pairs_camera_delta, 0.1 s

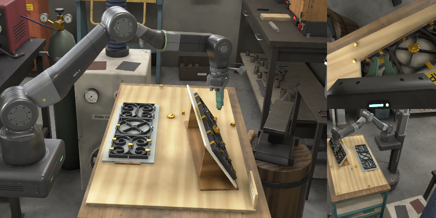R 214 -19 1633, 6 91 41, -36 41 -84, 15. Base. Camera 858, 3 -90 -44

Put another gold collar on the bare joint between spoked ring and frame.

position x=-31 y=-38 z=-14 rotation rx=-0.3 ry=+8.0 rz=+4.0 grip=-9 | base forward=+0 left=+0 turn_left=+0.0
